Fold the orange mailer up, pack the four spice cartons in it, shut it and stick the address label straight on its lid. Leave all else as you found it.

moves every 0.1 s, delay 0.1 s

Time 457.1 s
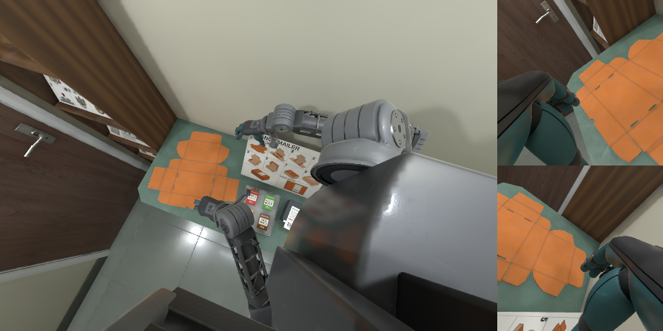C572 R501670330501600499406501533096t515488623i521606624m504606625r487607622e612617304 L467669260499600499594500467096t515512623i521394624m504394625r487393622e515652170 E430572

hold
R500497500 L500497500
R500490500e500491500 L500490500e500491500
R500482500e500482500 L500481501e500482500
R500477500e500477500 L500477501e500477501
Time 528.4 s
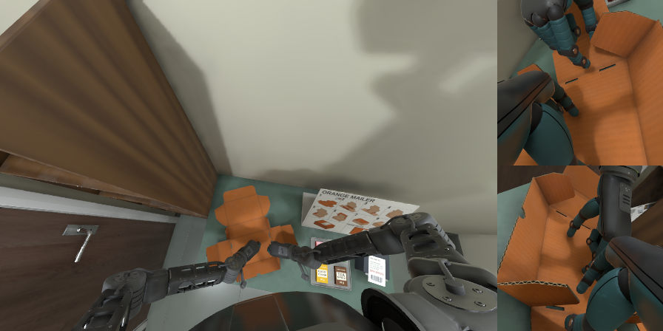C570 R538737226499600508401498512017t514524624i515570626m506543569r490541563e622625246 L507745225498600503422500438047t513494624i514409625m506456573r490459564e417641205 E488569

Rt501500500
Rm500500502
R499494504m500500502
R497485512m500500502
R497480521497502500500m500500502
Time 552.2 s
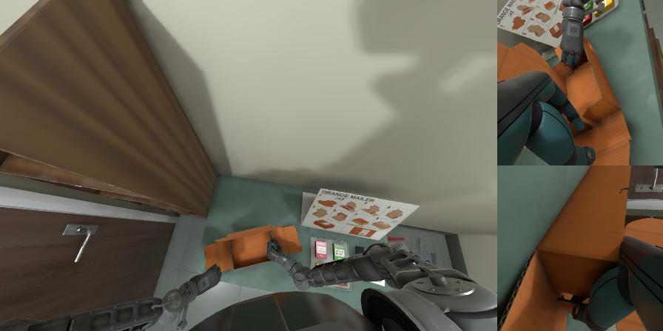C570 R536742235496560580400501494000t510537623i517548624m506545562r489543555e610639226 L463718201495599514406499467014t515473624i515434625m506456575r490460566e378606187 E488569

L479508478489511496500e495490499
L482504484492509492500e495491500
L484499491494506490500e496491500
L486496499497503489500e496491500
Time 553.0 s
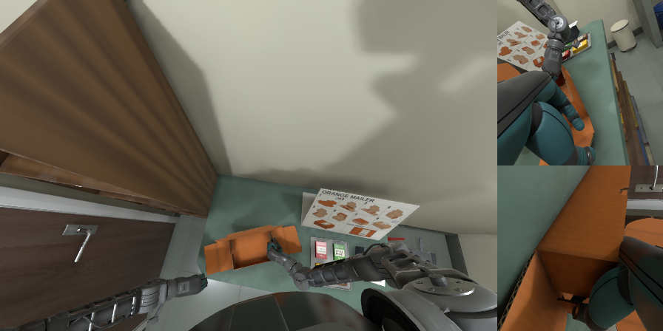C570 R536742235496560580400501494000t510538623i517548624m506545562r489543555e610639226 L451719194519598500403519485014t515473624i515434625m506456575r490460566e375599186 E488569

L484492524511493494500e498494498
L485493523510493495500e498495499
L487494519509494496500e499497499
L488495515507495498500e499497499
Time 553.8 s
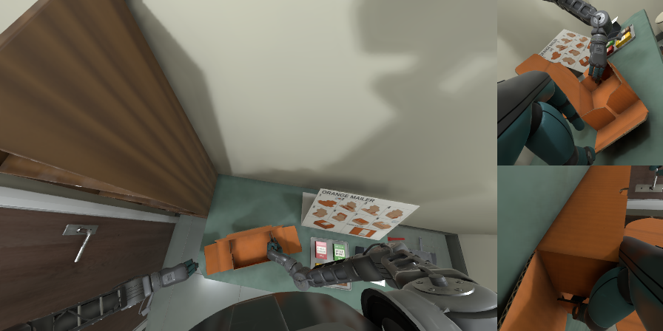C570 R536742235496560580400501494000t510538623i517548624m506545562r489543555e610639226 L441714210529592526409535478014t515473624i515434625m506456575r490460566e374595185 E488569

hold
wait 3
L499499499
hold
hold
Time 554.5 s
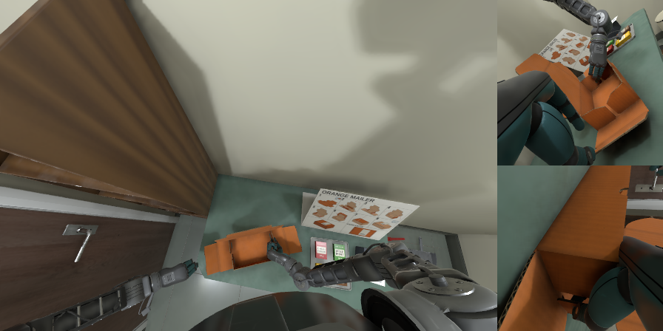C570 R536742235496560580400501494000t510538623i517548624m506545562r489543555e610639226 L441713210529592526409535478014t515473624i515434625m506456575r490460566e374595185 E488569

hold
Lt500501500i500498500
Lt500509502i500488502m499500508r500501505
Lt500523502i502475502m498486534r500499525
Lt500532499i503469499m497464546r498473549
Lt500529497i502475497m498443537r497445548
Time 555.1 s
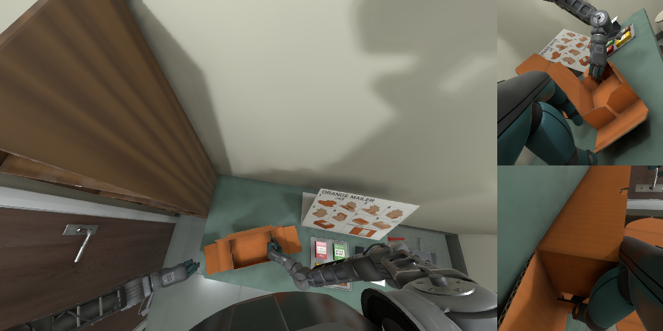C570 R536742235496560580400501494000t510538623i517548624m506545562r489543555e610639226 L441713210529592526409535478031t515484626i515420627m505455589r490462576e374595185 E488569

Li504485497m500458515r497438525
Lm501476501r500465504
Lm500489499r501483498
Li501500500m500493500r501493499
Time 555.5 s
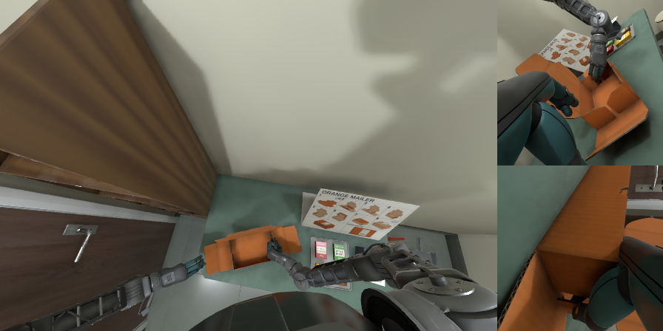C570 R536742235496560580400501494000t510538623i517548624m506545562r489543555e610639226 L441713210529592526409535478096t515512623i520394624m504400625r487400623e374595185 E488569

hold
hold
L498505500t500484501i500511501m500512500r500512500
L496511500i500516501
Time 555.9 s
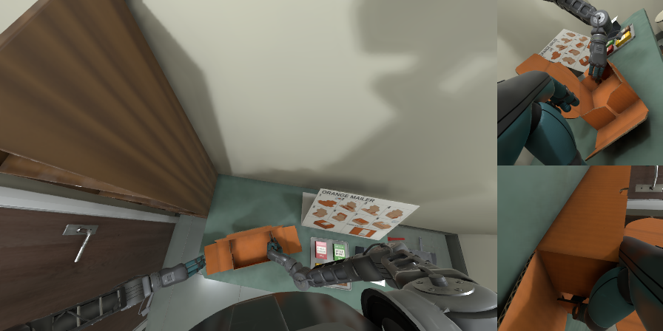C570 R536742235496560580400501494000t510538623i517548624m506545562r489543555e610639226 L441713210529592526409535478096t515512623i521394624m504394625r488393622e374595185 E488569

L495513501t500486501i500513501m500511500r500510499
L494513500500500499500t500489500i500512500m500512500r500511500
L495513500t500494500i500505500m500512500r500512500
L495513500t500495500i500503500m500505500r500505500
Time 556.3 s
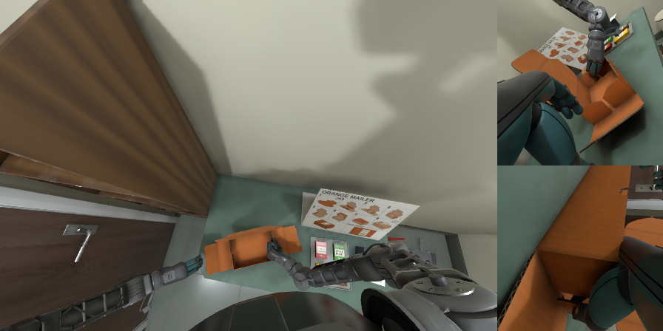C570 R536742235496560580400501494000t510537623i517548624m506545562r489543555e610639226 L439718210530592526409536478068t515494625i521412626m504409625r488408622e375599187 E488569

L495512501t500501500r500504500
L494512501t500493500i500505500m500501500
L495513501t500498500i500503500m500503500
L495513501t501490499i500505499m500504499
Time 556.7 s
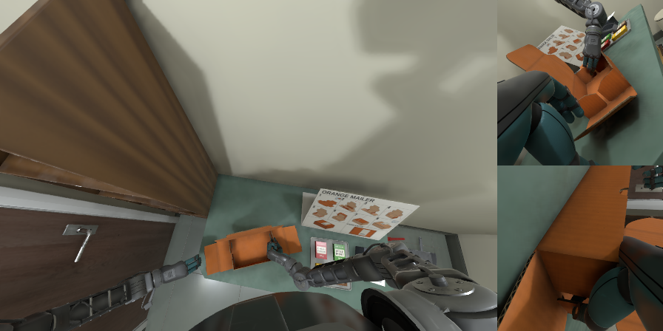C570 R536742235496560580400501494000t510537623i517548624m506545562r489543555e610639226 L437724211530592526409536478059t515489625i521416626m504415625r488416622e377603188 E488569

L495513501t500501500i501500500m500502500
L494512501501500500500t500503500i500499500
L497507500
L498503499500500500500
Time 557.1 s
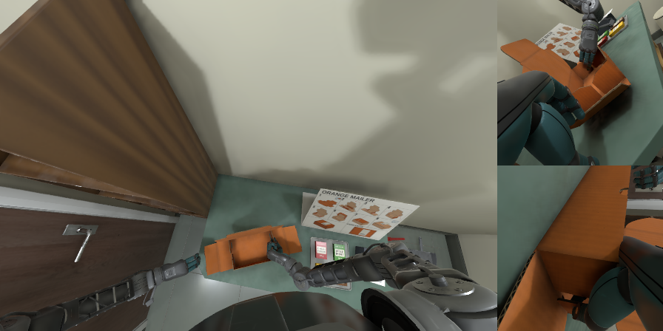C570 R536742235496560580400501494000t510538623i517548624m506545562r489543555e610639226 L435729211530591527410536478053t515486624i521419625m504418625r488417622e379608190 E488569

hold
hold
L502513501500501499500
L505525503
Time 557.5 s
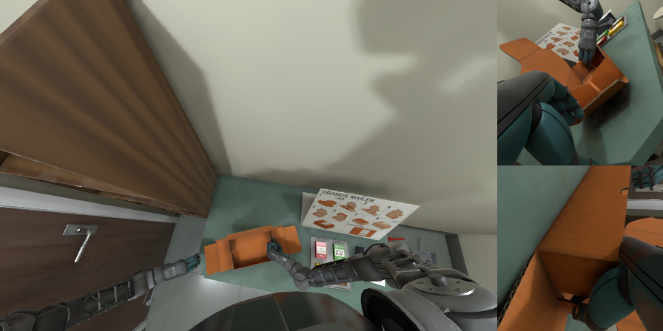C570 R536742235496560580400501494000t510537623i517548624m506545562r489543555e610639226 L435730211530591527410537478055t515488624i521418625m504418625r488417622e380608190 E488569

L515521504501501497500
L522508504501501495500e512516509
L526495505501501495500
L528487507501501496500
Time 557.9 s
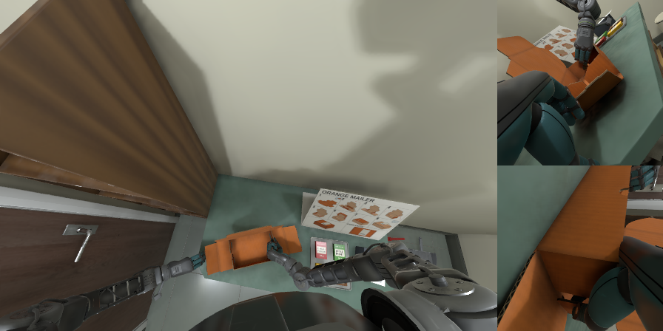C570 R536742235496560580400501494000t510537623i517548624m506545562r489543555e610639226 L441737212535589527411541480055t515488624i521418625m504419625r488417622e386617194 E488569

L524483504501501497500m500499500
L522482505
L521482505501500499500
L523483504500500500500
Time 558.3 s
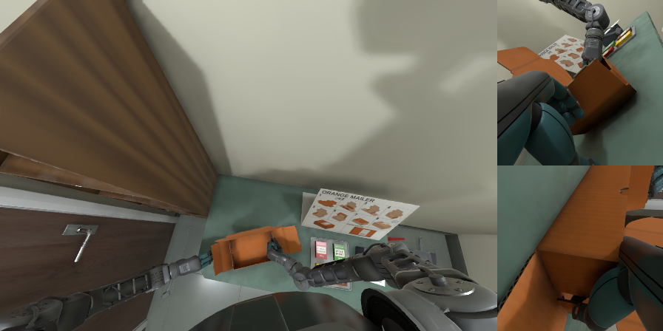C570 R536742235496560580400501494000t510537623i517548624m506545562r489543555e610639226 L452731215540587528413546482055t515488624i521418625m504418625r488417622e384616194 E488569

L524484504499500503500
L525485505498499505500
L527488504498499505500
L527492504499499504500
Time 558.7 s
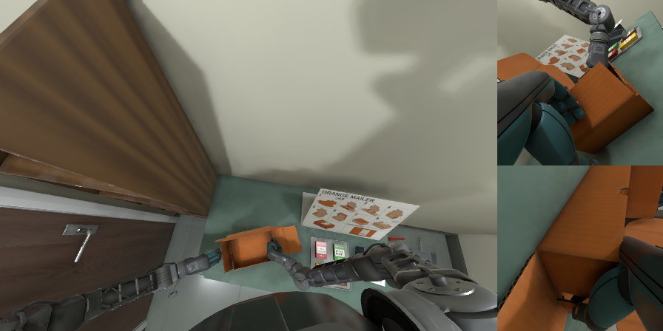C570 R536742235496560580400501494000t510537623i517548624m506545562r489543555e610639226 L463724218536589527411542481055t515488624i521418625m504419625r488417622e382613192 E488569

L527496504499499504500
L526499504499499505500
L525504504499499506500
L525509505500499506500
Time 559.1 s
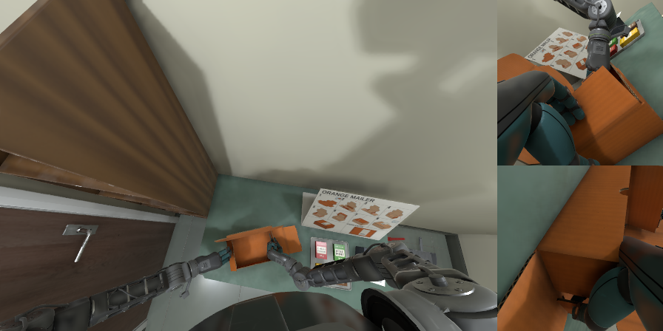C570 R536742235496560580400501494000t510537623i517548624m506545562r489543555e610639226 L474722220530592526409535478055t515488624i521419625m504418625r488417622e384616189 E488569

L523512505502499508500i501498500
L522514505505498509500i501496500
L515517503507497510500
L507519502509497511500t500499500i500499500r500504500
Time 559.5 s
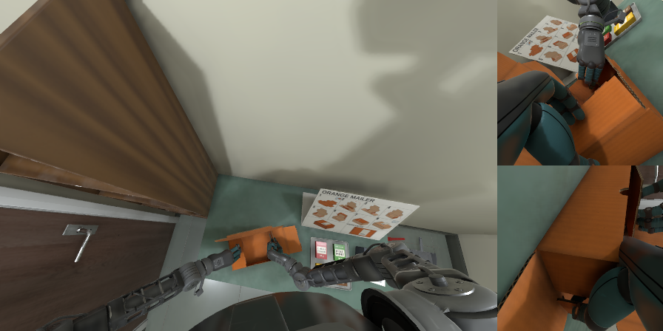C570 R536742235496560580400501494000t510537623i517548624m506545562r489543555e611639226 L484727222519594529406526478055t515488624i521419625m504418625r488417622e393625179 E488569

L501515501507498509500t500492499i500506500m500503499
L499511501504498505500t501481497i499512499m500506499
L497508502503499502500t502471494i500518498m500509499
L498507502502499502500t502480496i500514498m500505499r500504500
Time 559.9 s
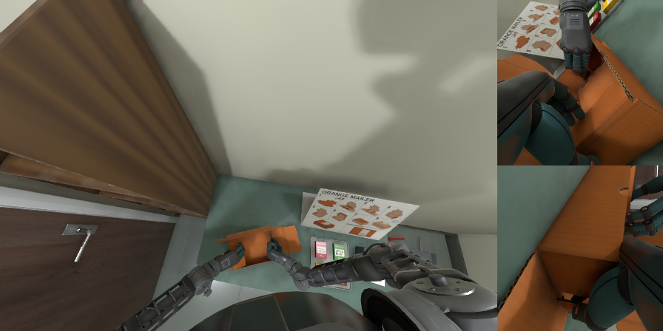C570 R536742235496560580400501494000t510537623i517548624m506545562r489543555e610639226 L485733223507592538404517477046t515482624i521421625m504421625r488421622e405630165 E488569

L501506502501499502500t502480496i500513498m500507499r500508500
L504507502500499502500t502481495i500513497m500506499r500509500
L503507502500499502500t502487498i500508499m500503500
R503510501 L503507502499499502500i500505499
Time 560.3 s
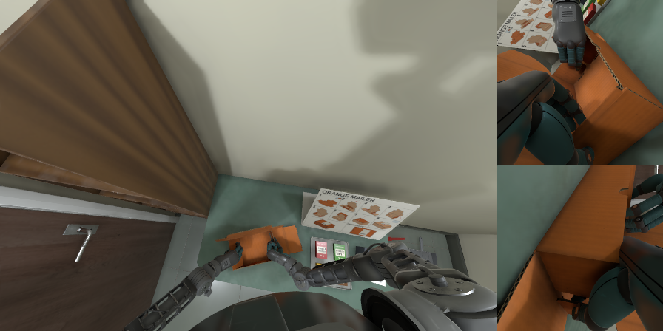C570 R536742235496560580400501494000t510537623i517547624m506545562r489543555e611639226 L483735223503592540404513476027t514473622i521432624m504430623r488428622e408631162 E488569

L504507501499498503500t503490499i499503500
L503508501499498503500t503494499i500499500m500498500
L502508500499498503500t503498500i500496501m500497501
L501508500499499504500t504496500i500497501m500498501
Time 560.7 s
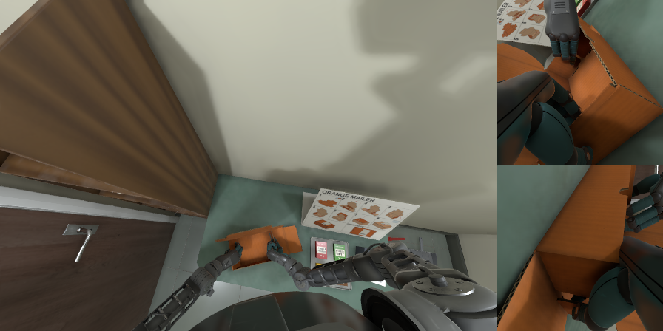C570 R536742235496560580400501494000t510537623i517547624m506545562r489543555e611639226 L483738223498592538404508473025t513472623i521434624m504430624r488431622e412632159 E488569

L500508500499499504500t503491498i500504499m500501500e517504491
L499509501499499503500t503484495i500510498m500504499
L499509501499498503500t502487496i500509498
L499509501499498503500t502486496i500510498m500505499r500504500
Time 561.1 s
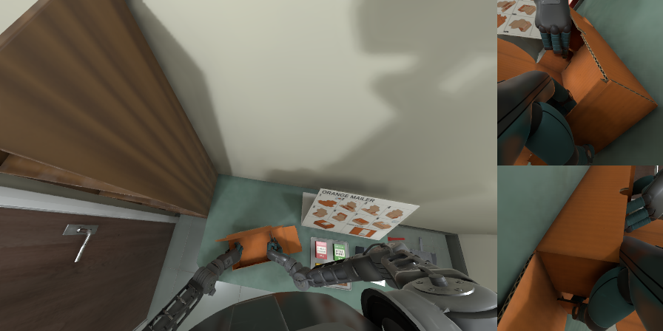C570 R536742235496560580400501494000t510537623i517547624m506545562r489543555e610639226 L482741223492593537404503472024t515470623i521432624m504430624r488431622e418634155 E488569

L499508501t502489498
Lt502490498i500507499m500502500r500504500
Lt502494499i500504500m500500501
Lt502497500i500501501m500498501
